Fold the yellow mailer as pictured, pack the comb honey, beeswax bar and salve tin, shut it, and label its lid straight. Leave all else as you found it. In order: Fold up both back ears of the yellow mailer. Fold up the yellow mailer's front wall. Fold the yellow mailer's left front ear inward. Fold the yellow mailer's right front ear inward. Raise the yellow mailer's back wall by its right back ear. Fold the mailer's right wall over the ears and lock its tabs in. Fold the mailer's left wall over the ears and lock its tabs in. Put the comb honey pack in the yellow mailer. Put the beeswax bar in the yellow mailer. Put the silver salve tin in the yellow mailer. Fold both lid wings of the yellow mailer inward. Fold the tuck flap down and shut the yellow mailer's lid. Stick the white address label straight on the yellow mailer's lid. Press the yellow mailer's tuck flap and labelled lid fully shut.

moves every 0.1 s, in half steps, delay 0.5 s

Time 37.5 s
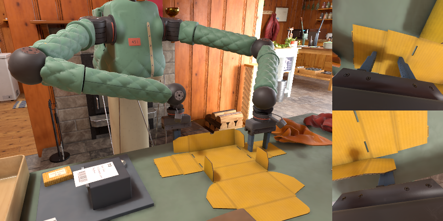C519 R508617460504599487404500470000e388528437 L589620460500600500405500470060e626529575

R564496489
R564498506
R560498525
R551498538
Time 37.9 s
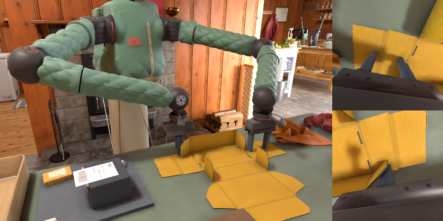C519 R511618448504599487404500470000e389527436 L589620460500600500405500470060e626529575

R535498545
R520498539
R509498526
hold
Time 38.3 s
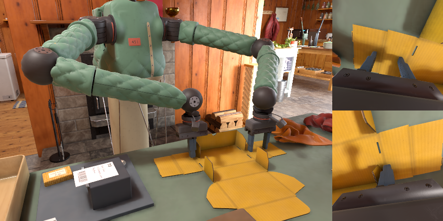C519 R523618444504599487404500470000e401528436 L589620460500600500405500470060e626529575

hold
hold
hold
hold
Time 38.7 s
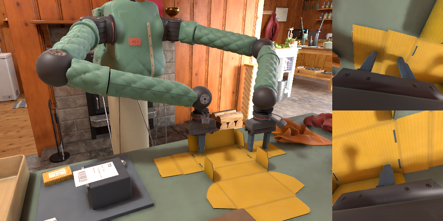C519 R531618452504599486404500471000e410530437 L589620460500600500405500470060e626528575

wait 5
R498498498
R493498484
R483498468
R466498458
R454498459
R445498470e458488497
